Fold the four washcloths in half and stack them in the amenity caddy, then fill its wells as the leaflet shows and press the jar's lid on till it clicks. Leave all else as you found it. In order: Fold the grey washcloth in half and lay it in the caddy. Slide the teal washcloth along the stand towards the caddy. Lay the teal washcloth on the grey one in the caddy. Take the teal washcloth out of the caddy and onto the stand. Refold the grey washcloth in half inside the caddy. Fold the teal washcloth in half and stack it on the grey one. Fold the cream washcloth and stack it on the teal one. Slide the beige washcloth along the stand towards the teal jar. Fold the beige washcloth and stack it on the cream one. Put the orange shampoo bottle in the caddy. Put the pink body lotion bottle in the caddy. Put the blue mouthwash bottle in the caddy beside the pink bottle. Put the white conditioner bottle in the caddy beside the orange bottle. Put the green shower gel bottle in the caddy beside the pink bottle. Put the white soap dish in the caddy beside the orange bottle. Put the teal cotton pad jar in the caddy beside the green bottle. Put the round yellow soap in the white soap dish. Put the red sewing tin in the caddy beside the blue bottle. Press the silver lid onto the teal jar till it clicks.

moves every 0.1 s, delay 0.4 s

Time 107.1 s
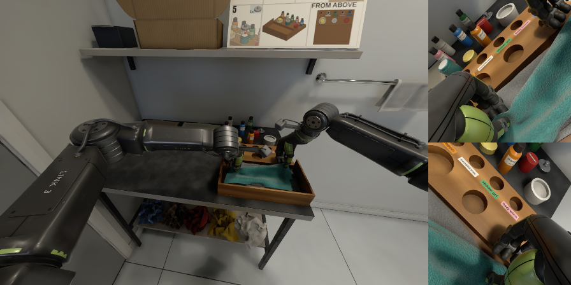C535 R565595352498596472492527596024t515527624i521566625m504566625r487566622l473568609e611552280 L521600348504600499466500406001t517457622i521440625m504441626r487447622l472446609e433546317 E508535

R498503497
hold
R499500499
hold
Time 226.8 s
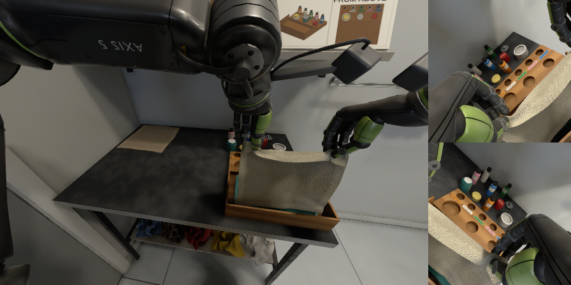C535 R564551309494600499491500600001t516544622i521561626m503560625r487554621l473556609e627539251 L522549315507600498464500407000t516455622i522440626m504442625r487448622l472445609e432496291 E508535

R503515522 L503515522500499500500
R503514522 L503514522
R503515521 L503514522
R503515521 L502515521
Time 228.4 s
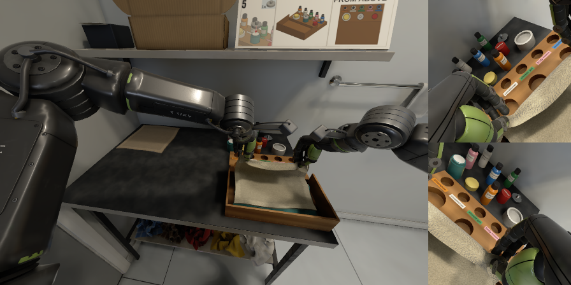C535 R568582333494600499491500600001t516544622i521561626m503560625r487554621l473556609e627551257 L526581338506600497464499407000t516455622i522440626m504442625r487448622l472445609e440512306 E508535

R497506488496500500500 L497508488496500502500
R498504492497500500500 L498505492497500501500l501501500
R499501495 L499502495
hold
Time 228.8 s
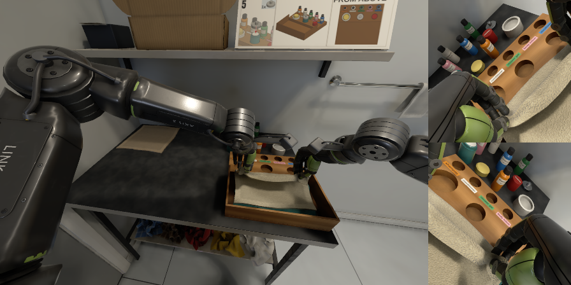C535 R567587326495599490491509599001t516544622i521561625m503560625r487554621l473556609e627552255 L526587331503599489463491407000t516456622i522441626m504443625r487448622l472445609e441513307 E508535

hold
Rm501491497
hold
R498500498499499499500 L498500497499500500500
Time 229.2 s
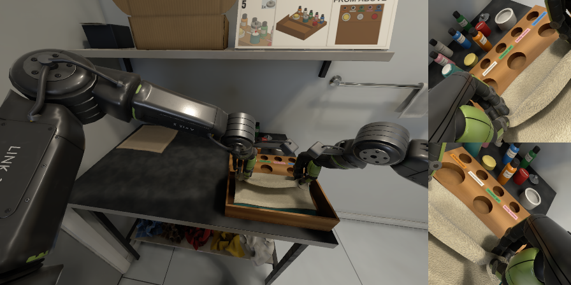C535 R567589323495599488491512599001t516544622i521561625m503560625r487554621l473556609e628552254 L525589329502599487463488408000t516456622i522441626m504443625r487448622l473446609e441514307 E508535

R498502496t502522489l500499500 L498502495
R498504495498500500500r500499500 L498505493498500501500
R498505493498500500500 L498506491
R498505492498500500500 L498507490498500501500
R498505493498500500500 L498506491498500501500
R498504495498500500500 L498505493498501501500
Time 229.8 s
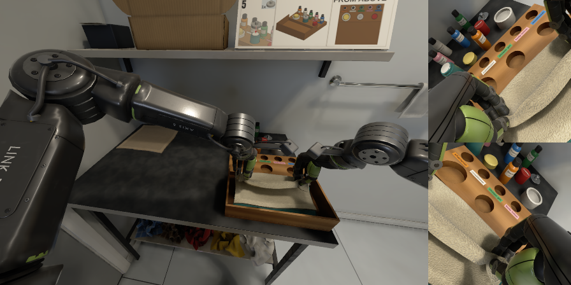C535 R567589322496599487490513599001t517544622i521561625m504559625r487554621l473556609e628552254 L525589328502599486464487408000t516456622i522441626m504443625r487448622l473446609e441514307 E508535

R498502496498500500500 L498503496
hold
R499499499 L499499499
hold
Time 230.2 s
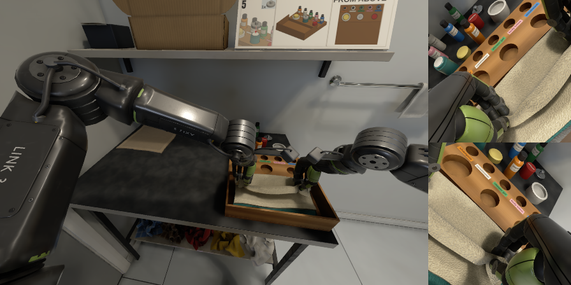C535 R566592320495599483490516598001t517544622i521561625m504559625r487553621l473556609e628553254 L525592324500598482464484408000t516456622i522441626m504443625r487448622l473446609e442515308 E508535

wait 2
R499499499
Rt502521490i500482494r500501501 Lt503479489r500499500l500499500
R499498500t500509496i500491497m501499498r500506501l499506501 L499498499t501491496i499509497m500500499r500493501l499493501
R499497500t499489501i500504499m500508499r500511500l499513501 L499497500t500511501i499495499m500491500r500486500l498486501
Rt498478502i499511500m500512500r500516500l500516500 Lt499522503i499488500m500487501r500484500l500483500
Rt498476503i500512500m500513501r500511500l500510500 Lt499525503i499486500m500486501r501490499l501490500
Rt499483502m500508501r500509500l501508499 Lt499517501i500490500m500492500r500491500l501492499
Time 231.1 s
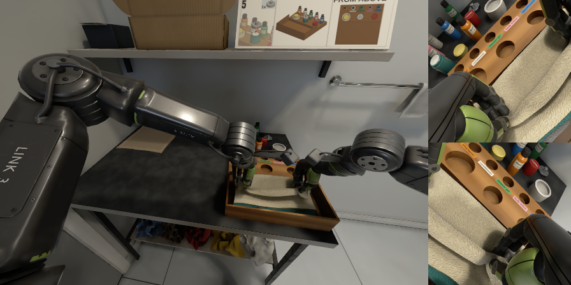C535 R566593319495598482490517598001t517544622i522561626m504559625r487554622l473556609e628553254 L525593324500598482463483409000t516456622i522441626m504443625r487447622l473445609e442515308 E508535

Rt500494500i500503500m500503500 Lt500506500m500497500r500495500
hold
Rt500501500m500499500l500501500 Lt500499500
Li500501500
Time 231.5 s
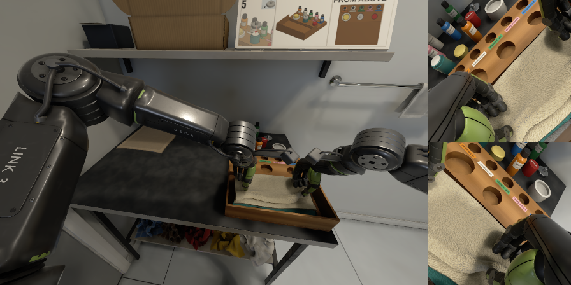C535 R566592319495598482490517598033t515523624i521571625m504572625r487569622l472571610e628553254 L525593324500598482463483409033t515477625i521429626m504429625r488432621l472429610e442515308 E508535

R499497500 L499498499
R499493500 L499494499
R499489500 L499488500
R499483500 L499483500
R499478500 L499479499
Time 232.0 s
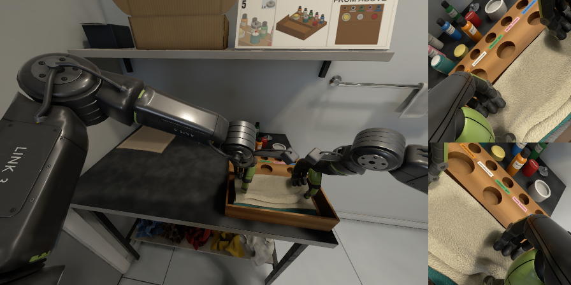C535 R566592319495598482490517598037t515521624i521573625m504572625r487572622l473575609e628553254 L525593324500598482463483409036t515479624i521428625m504428625r487427622l472426609e442515308 E508535

R499476499e499488501 L499477499
R499477499e498488502 L499477500
R499480499 L499480499
R499485499 L499485499e499493495
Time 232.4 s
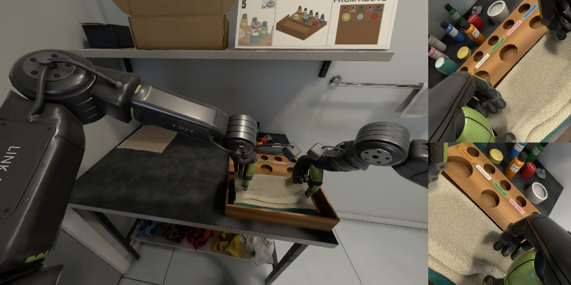C535 R566587319495598482490517598036t515521625i521573625m504572625r487573622l473575609e627551255 L525587324500598482463483409036t515479624i521428625m504428625r487427622l472426609e440513306 E508535

R499492499 L499492499
hold
hold
R499499499501500500500 L489499505501499500500t500502500i500498500m500498500r500498500l500498500
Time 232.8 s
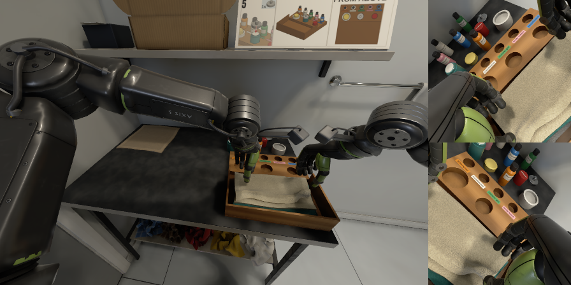C535 R566578319495598482490517598036t515521625i521573625m504572625r487573622l473575609e627547256 L525578324500598482463483409036t515479624i521428625m504428625r487427622l472426609e439509304 E508535

R499500499 L478498511502498499500t500504500i500495500m500496500r500495500l500495500
R499501499502500500500 L467498517503496499500t500504500m500496500r500496500
R499502499503500500500 L459499522503496500500t500506500i500494500m500495500r500495500l500494500
R500502499503500500500 L457499524503496500500m500496500r500496500e465504493
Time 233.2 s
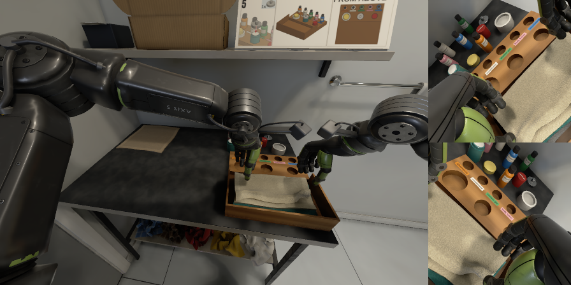C535 R566577319496598482490517598036t515521625i521573625m504572625r487573622l473575609e627547256 L524578324500598482463483409036t515479624i521428625m504428625r487427622l472426609e438509304 E508535

R500502499502500500500 L458499525503496500500t500505500i500495500m500495500r500495500l500495500
R500503498502501500500 L460499526503495500500t500504500i500496500m500496500r500496500l500496500
R501504498503501500500 L459501528503495500500t500505500i500495500m500495500r500495500l500495500
R501504499503500500500 L460502528503495500500t500505500i500496500m500495500r500495500l501499500
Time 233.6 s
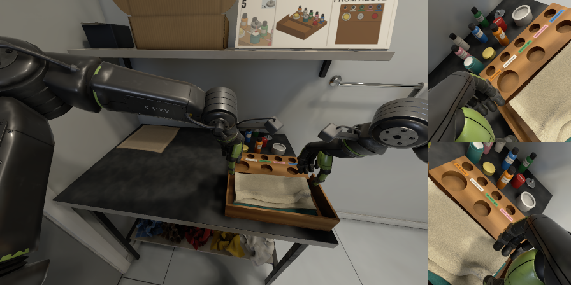C535 R567578319495599486490514599036t515521625i521573625m504572625r487573622l473575609e628547254 L510577333501599486468487406047t515484624i521422625m504422625r487422622l472419609e424511302 E508535

R500503499503500500500 L461503528502495500500t500505500i500496500m500495500r500495500l500497500e477509493
R501503498 L461505530502495500500t500505500i500495500m500495500r500495500l500496499
R501503498502501500500 L462506530503496500500t500505500i500495500m500496500r500496500l500495499
R501504498503501500500 L462507530503496500500t500505500i500495500m500495500r500495500l500495498
